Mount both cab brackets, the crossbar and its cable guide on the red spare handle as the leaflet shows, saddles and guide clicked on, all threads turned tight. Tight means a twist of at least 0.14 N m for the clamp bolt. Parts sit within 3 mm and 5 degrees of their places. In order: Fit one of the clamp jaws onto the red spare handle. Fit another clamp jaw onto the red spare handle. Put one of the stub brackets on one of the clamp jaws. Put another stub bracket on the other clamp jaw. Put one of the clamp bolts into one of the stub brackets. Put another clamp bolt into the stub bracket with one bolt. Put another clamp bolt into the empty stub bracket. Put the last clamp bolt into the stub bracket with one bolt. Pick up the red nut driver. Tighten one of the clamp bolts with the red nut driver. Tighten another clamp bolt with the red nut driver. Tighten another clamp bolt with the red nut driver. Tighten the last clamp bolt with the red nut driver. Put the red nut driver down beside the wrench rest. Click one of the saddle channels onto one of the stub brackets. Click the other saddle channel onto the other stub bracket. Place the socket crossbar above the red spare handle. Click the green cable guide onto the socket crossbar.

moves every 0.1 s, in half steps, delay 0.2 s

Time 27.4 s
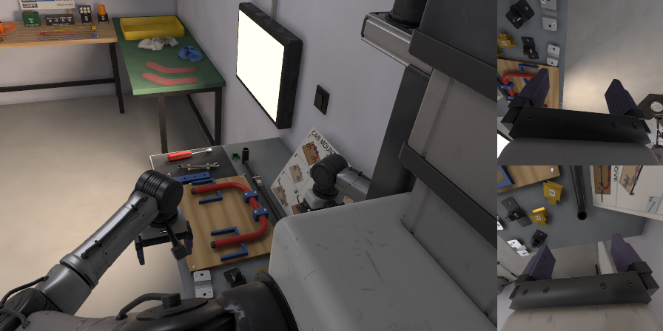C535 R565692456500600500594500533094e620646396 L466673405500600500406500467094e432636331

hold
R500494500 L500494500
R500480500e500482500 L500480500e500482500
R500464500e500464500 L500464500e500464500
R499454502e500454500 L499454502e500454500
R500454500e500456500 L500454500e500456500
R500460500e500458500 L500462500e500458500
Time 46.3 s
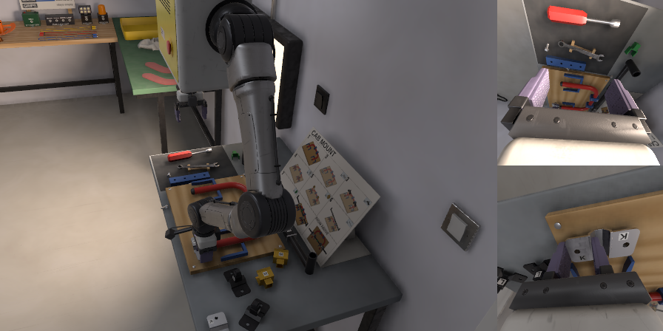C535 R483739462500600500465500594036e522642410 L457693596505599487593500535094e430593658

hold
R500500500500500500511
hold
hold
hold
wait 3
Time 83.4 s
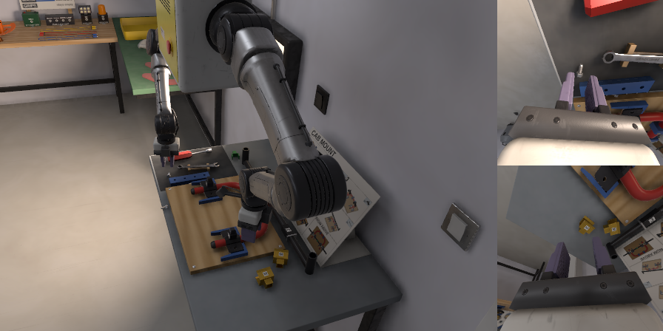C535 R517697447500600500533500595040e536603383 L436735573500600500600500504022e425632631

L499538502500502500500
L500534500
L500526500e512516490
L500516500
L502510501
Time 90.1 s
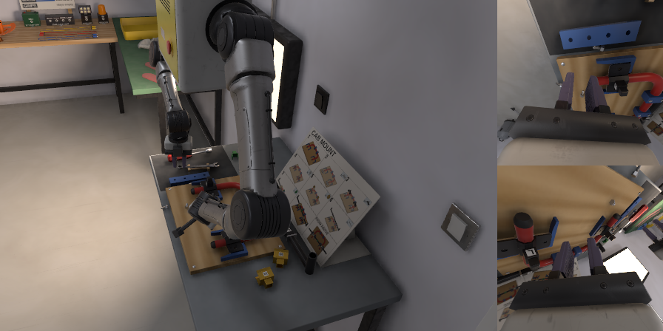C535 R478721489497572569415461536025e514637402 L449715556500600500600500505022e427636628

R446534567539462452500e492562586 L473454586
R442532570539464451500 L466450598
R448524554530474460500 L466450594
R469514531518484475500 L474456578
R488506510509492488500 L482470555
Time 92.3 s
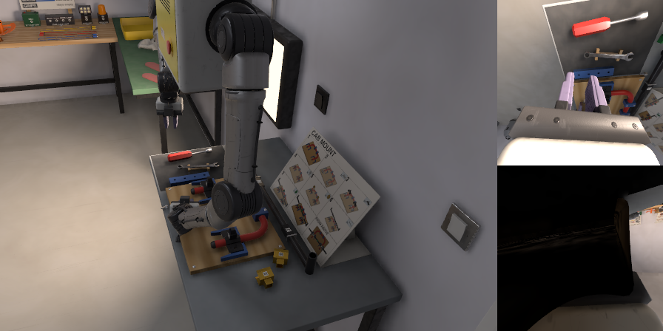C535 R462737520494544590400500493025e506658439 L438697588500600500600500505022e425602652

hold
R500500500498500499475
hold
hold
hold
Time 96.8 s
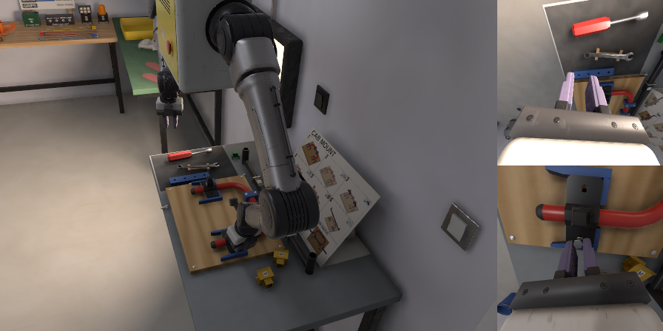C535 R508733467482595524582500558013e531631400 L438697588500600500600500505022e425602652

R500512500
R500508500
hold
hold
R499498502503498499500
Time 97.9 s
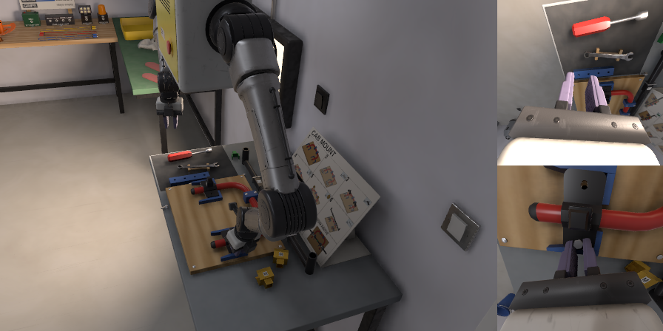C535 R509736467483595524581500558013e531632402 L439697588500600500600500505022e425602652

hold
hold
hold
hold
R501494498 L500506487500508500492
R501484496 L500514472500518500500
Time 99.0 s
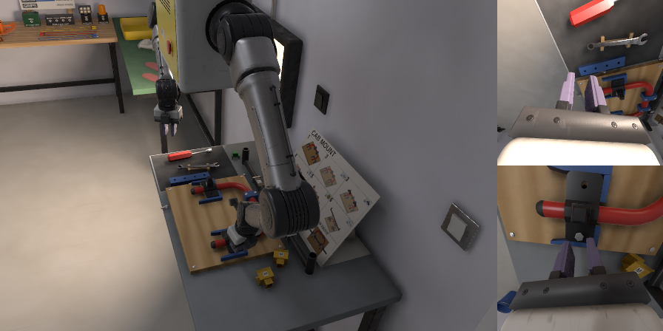C535 R510725463486597521581500558023e532625395 L438705573500600500596500473014e425618643

R525406443480500486500 L497552397502566501500e531594422
R522412444481500487500 L497552399502566501500
R520426452483500489500 L495552398500566500500
R514446467488500491500 L495552398500566500500
R510466478491502495500 L496550401499564502500
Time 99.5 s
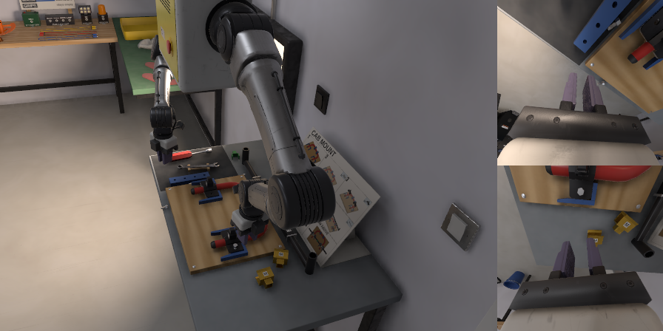C535 R516702449497600504581500558023e535607384 L437720546501600500562500422014e432643621

R504484489 L497546409499558502500
L498538425500550500500
L497528445500538500500
L498518465499524502500
L499508485
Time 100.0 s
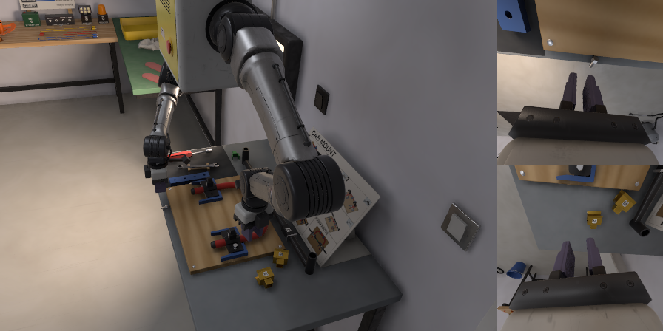C535 R517697446500600500582500557023e535603383 L437731523501600500517500401014e442655599

L499502496500502500500
R500500500
hold
hold
L500506500500502500500
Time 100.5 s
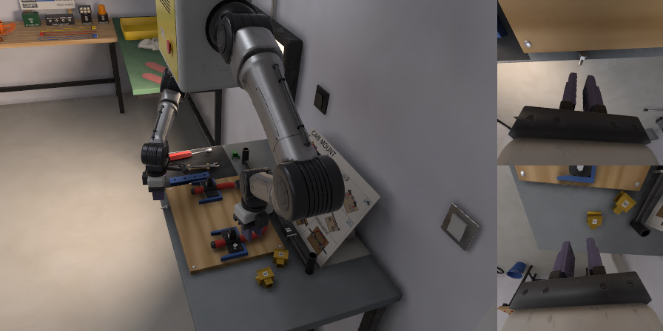C535 R517698446500600500582500557023e535603383 L437732521500600500512500401014e443656597

L499514502
L499524502499504502500
L497534501499504502500
L498538499498504499500
L498538499498504499500
L499534502
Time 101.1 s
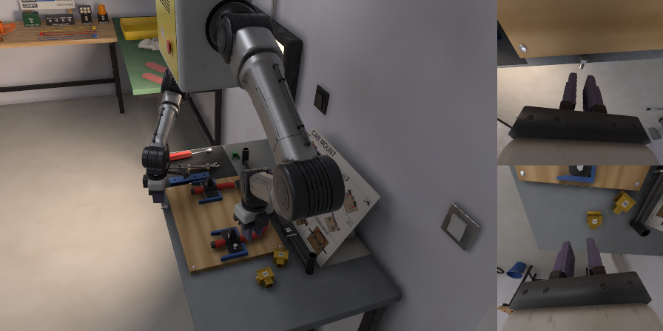C535 R517697446500600500582500557023e535603383 L436739522500600500509500400014e444657595

L500526500500502500500
L500516500
L500510500
hold
L500502500
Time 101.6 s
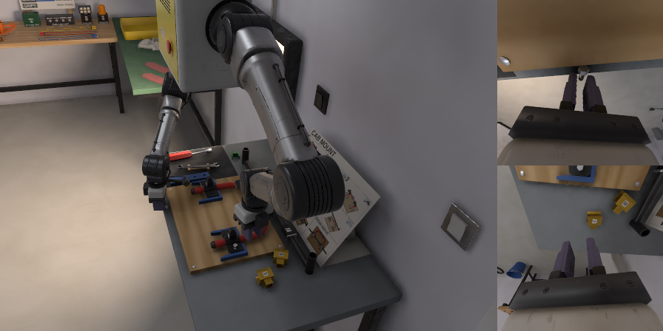C535 R517698446500600500582500557023e535603383 L436746522500600500507500400014e445658592

L500500500500500500486
hold
hold
hold
hold
hold
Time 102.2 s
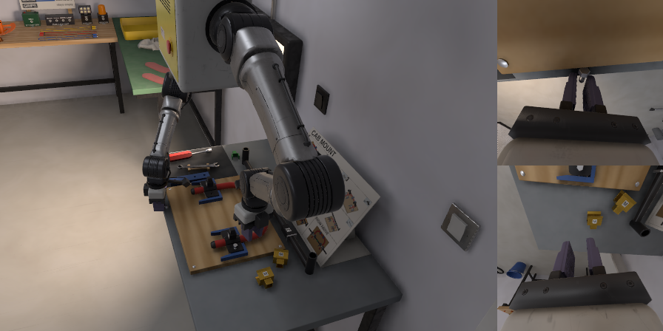C535 R517698446500600500582500557023e535603383 L436746522500600500507500400008e445658592

hold
hold
L498494499
L500486500
L503474497500498500500
L510468495500494500500
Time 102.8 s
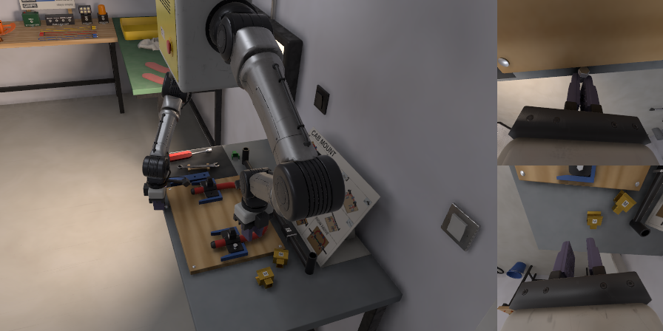C535 R517698446500600500582500557023e535603383 L436744522500600499508499400006e445658593

L526466482500484500500
L545470470500472500500
L567478452500460500500e514510469
L582486445500452500500
L584492445500452500500
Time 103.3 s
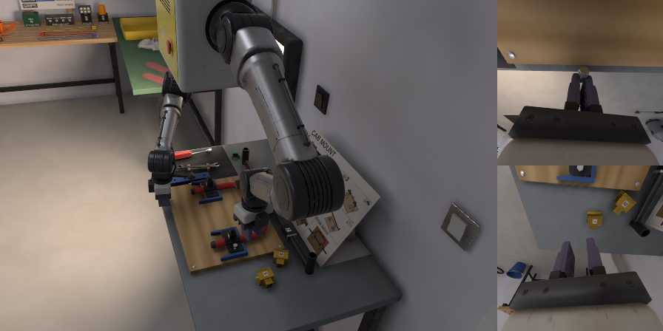C535 R517698446500600500582500557023e535603383 L445736515500600499527499404006e446658591

L573496452500456500500
L552496464500466500500
L532496476500478500500
L515498488
L505500498
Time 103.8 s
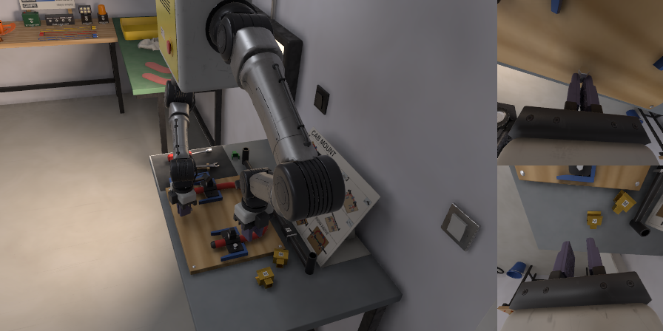C535 R517697446500600500582500557023e535603383 L462735504500600499559500419006e449660580

hold
hold
hold
L500506500500498500500
L500512500
L498516499
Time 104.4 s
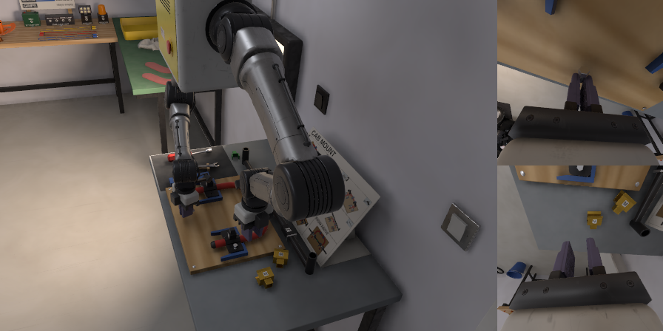C535 R517698446500600500582500557023e535603383 L463736504500600499560500420006e449660580

L498520499
L500520500503500499500
L500518500
L500512500500500500500
L500508500
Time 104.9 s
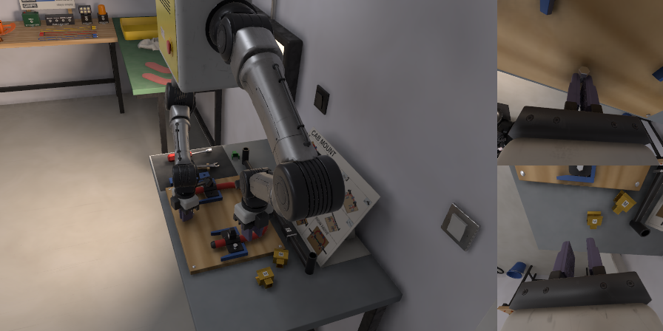C535 R517697446500600500582500557023e535603383 L463740504500600501560500420006e450660577

hold
hold
L502504501500500500510
L502504501500500500508
hold
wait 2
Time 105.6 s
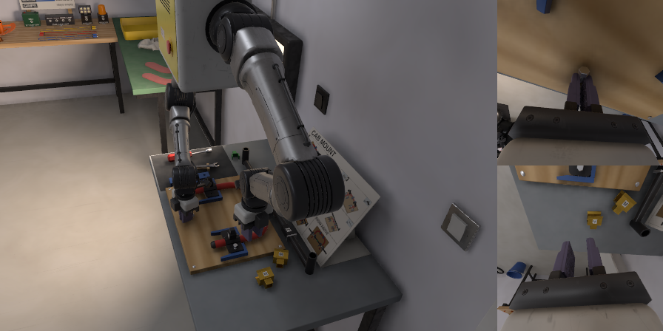C535 R517698446500600500582500557023e535603383 L463741504500600500560500420014e450660577

hold
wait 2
L500490500
L500480500
L497462501
L497444501
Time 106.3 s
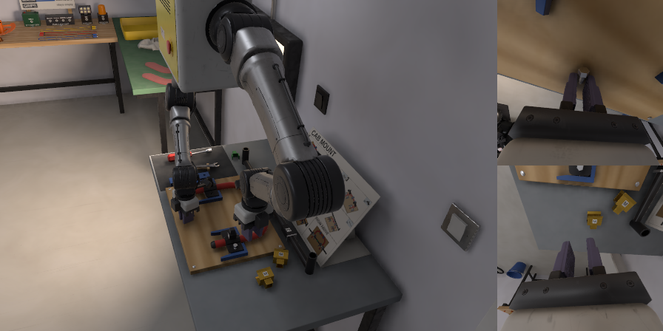C535 R517697446500600500582500557023e535603383 L463739504500600500560500420014e449660578

L500430500
L501422498
L500434500
L499452502
L502476501
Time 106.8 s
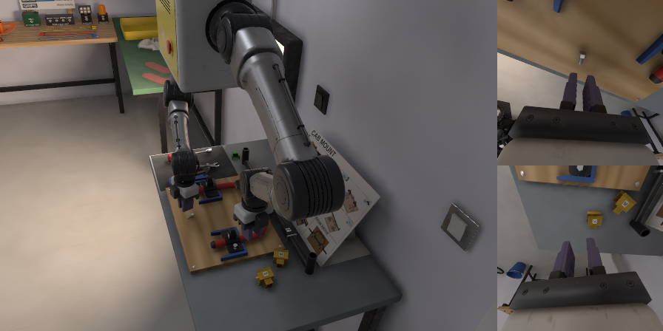C535 R517698446500600500582500557023e535603383 L463722504500600500560500420014e446660582

L500492500
hold
hold
B500501500
B500508500
B500522500
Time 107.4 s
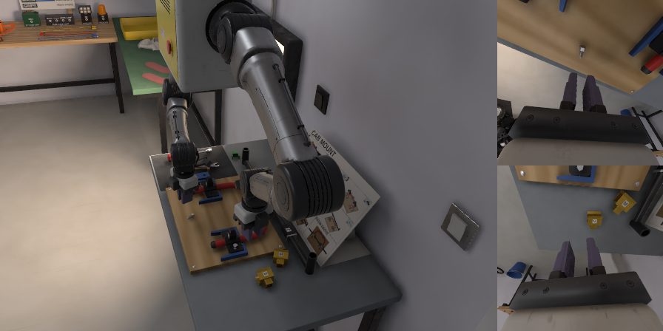C535 R517697446500600500582500557023e535603383 L463718504500600500560500420014e446659583

B500538500
B500550499
B501556499
B501557499
B500552499
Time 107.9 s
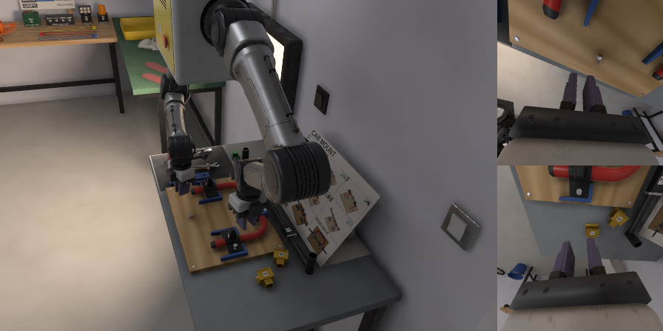C535 R510697465499600500582500557023e528603402 L455719523500600500560500420014e439659602

B500541499
L501500496 B500527500
hold
hold
hold
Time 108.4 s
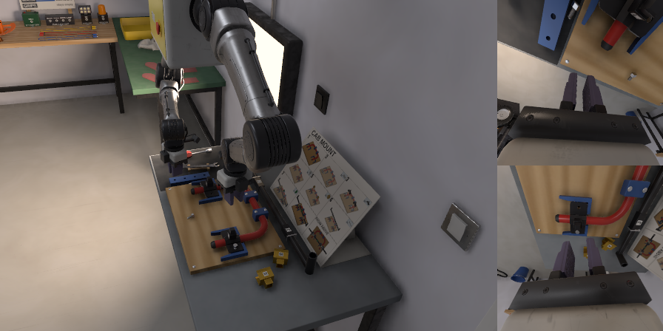C535 R503698484500600500582500557023e521603420 L449719542500600500560500420014e432659620

hold
hold
hold
hold
R493508508495510507500 L497496514500496500500
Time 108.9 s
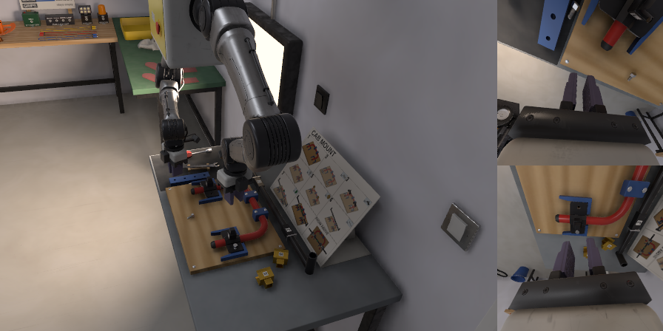C535 R504698483500600500582500557023e521603419 L449719540500600500560500420014e433659619

R486518516489522513500 L491492531500492500500
R476534532480540520500 L484486556500488500500
R466546541469556527500 L479482575500482500500
R457554553457566529500 L474478595500478500500
R453558557449570530500 L470474606500476500500
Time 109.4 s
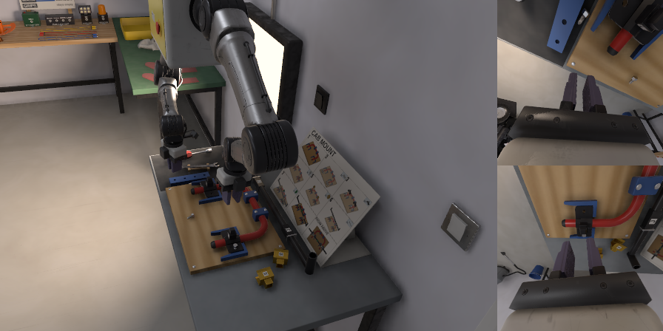C535 R500703487487599490592516537023e519616426 L447716549500600500565500424014e428657630

R453558557441572527500 L468472610500474500500
R455556558435568521500 L470474610500474500500
R453556557428562516500 L470474610500474500500
R453556559424556515500 L470474612500474500500
R459550555426548511500 L468474610500474500500
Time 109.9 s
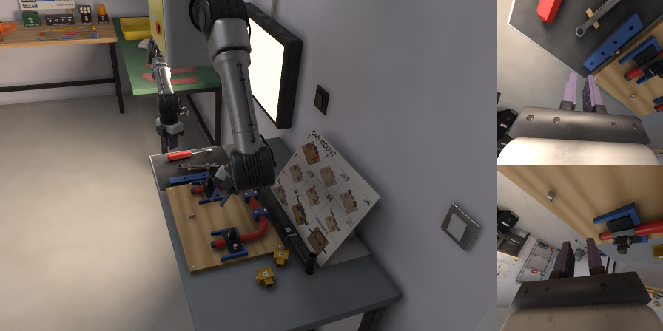C535 R486720503447575460582533454023e510645451 L438708580500600500583500444014e416642657

R466544547432538505500 L469472608500474500500
R475532533448526502500 L471472609502474501500
R485520522468514501500 L472474607502474501500
R495510509483506500500 L474476595500476500500
L476480583500480500500
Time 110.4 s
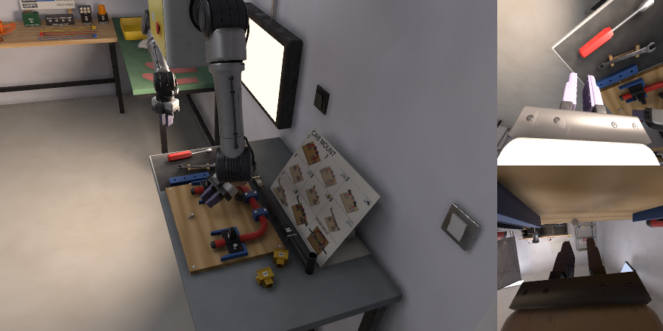C535 R477729514429546447561504421023e502658476 L430702607500600500593500463014e410617680

L482484561500486500500
L490490539500490500500
L495496519
hold
hold
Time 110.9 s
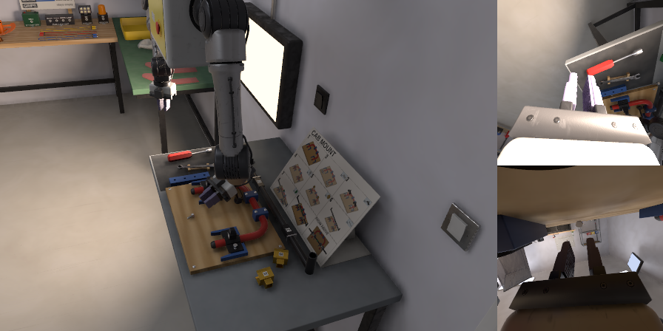C535 R477730515428544446560500420023e502658477 L425697624500600500597500477014e410602689

hold
hold
hold
R501502498 L501500498
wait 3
R495502496
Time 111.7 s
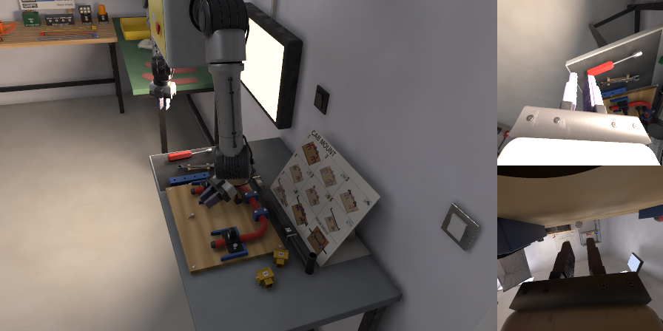C535 R477731514428544446560500420023e502658477 L425697624500600500597500477014e410603688

R488506491
R480512486500498500500 L498500499
R473516481500496500500
R470518478
R468518476500498500500
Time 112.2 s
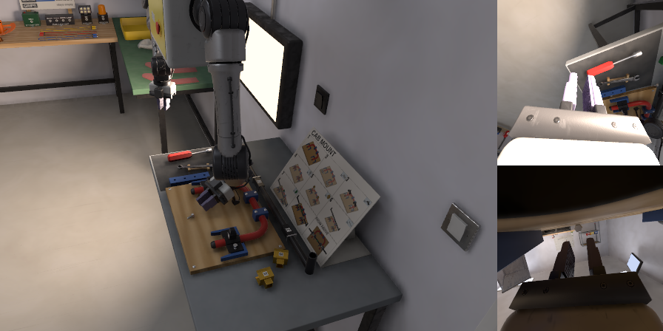C535 R473733512429544445561500421023e500658477 L425697624500600500597500477014e410603688

R474516478
R480512484
R487508489
R491506495
hold
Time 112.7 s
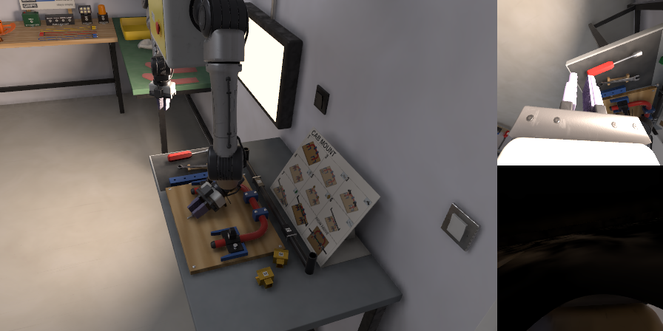C535 R467737506429544444562500421023e497658475 L425697624500600500597500477014e410603688

hold
R500500500500500500477
hold
hold
hold
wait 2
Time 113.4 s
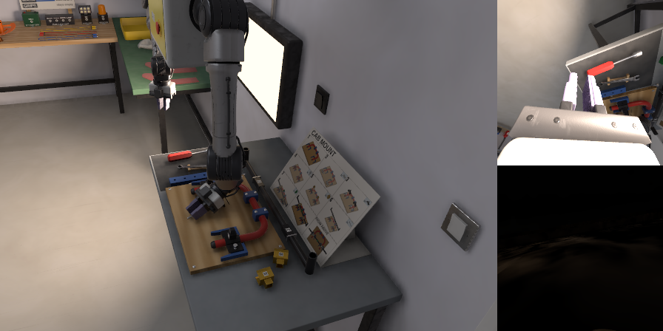C535 R467737506429544444562500421015e496658475 L425697624500600500597500477014e410603688

hold
hold
R501492498501500498500
R503486497499500496500
R510480491494504481500
R519480488490510464500
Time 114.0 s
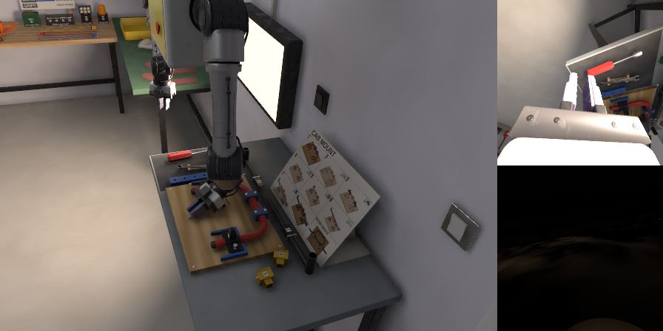C535 R467736506430545444562499421013e496657474 L425697624500600500597500477014e410603688

R532482478486516444500
R543486471486524427500e500470430
R550490467488532417500
R552492468493540414500
R552492468500544417500
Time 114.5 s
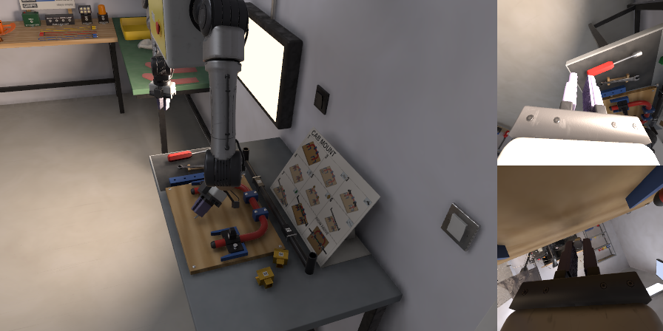C535 R475731501450569448541466415013e496650457 L425697624500600500597500477014e410603688

R552492468507548417500
R554492469512552419500
R553494471519554424500
R551496472525550432500e466458453
R543500475525544443500e470464466
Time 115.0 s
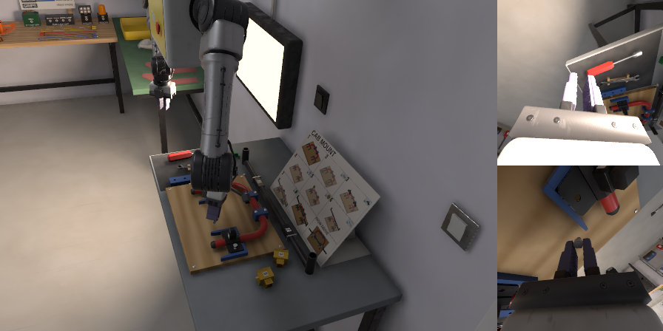C535 R491729492498595468463470412013e487639440 L425697624500600500597500477014e410603688

R531504484521532461500
R519506490515520476500
R508504495507510488500
hold
R500500500500500500500
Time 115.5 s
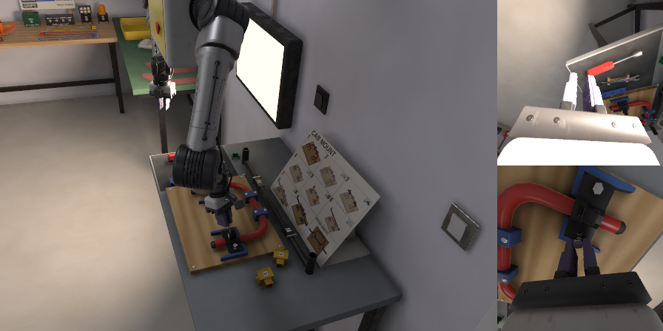C535 R498729488523596481437500423013e481633435 L425697624500600500597500477014e410603688

hold
hold
R498506499
R498512499
R498518499
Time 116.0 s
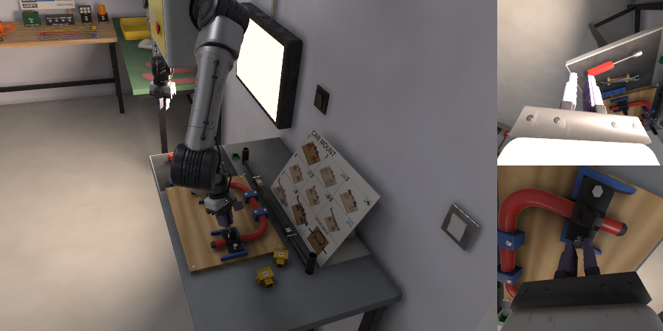C535 R498730488523595481436500423013e481633435 L425697624500600500597500477014e410603688

R500520500
R500520500
R500518500
R500512500
R500508500
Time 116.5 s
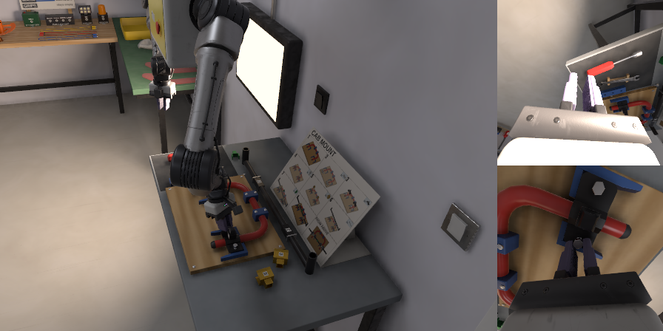C535 R498734488523595481436500423013e480635437 L425697624500600500597500477014e410603688

hold
hold
hold
R500500500500500500510
hold
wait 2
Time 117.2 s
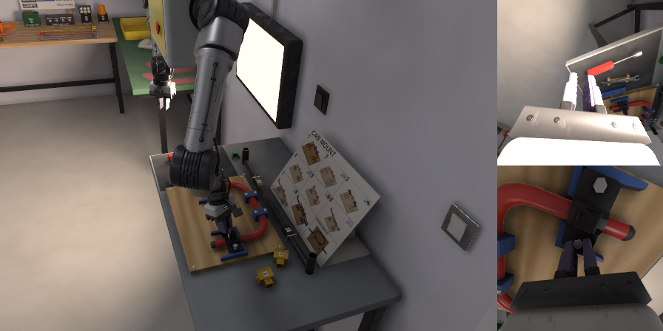C535 R498736488523595481436500423014e480636438 L425697624500600500597500477014e410603688

hold
hold
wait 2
R498492499 L514506492500498500520
R498484499 L532514482500494500500
R501472496 L558524468500488500500
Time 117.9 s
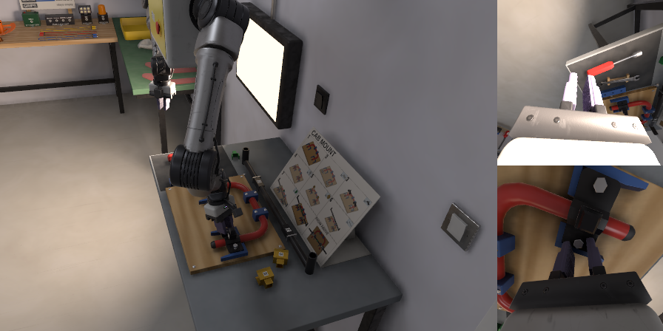C535 R498735488523595481436500423023e480635437 L427698623500600500598501478014e410604688

R503458497499496502500e515480478 L580532457500484500500e524574470
R506440496500486506500e530468464 L596538448500482500500
R509426493502474513500e548454451 L604542442501480498500
R513412488504456523500 L607544439500478500500
R519404483509440529500 L607544441500478500500
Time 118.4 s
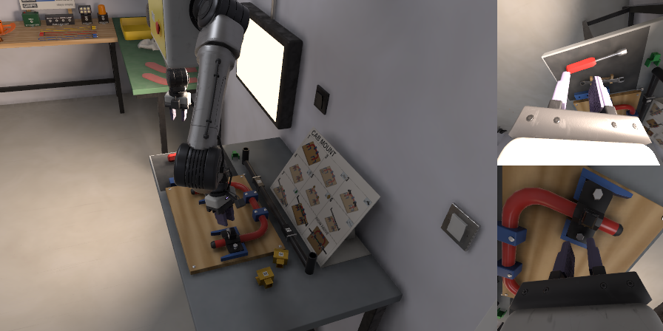C535 R499722487520597484444497417023e486628430 L447707612500600500600500492034e417624679

R521408482511436528500 L609544442500478500500
R517420483513440524500 L607544441500478500500
R510440489510454519500 L606544443500478500500
R507460492507470511500 L606542443501480498500
R501482498504484506500 L603542444501480498500
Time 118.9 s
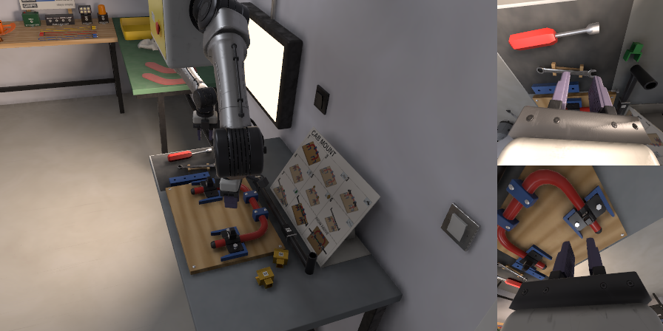C535 R503699483502600499496499400023e508607417 L479720595500600500599500515034e432646660

L604542442500478500500
R502500501 L599540445500480500500
L586534452500484500500
L564526466498486499500
L542516477
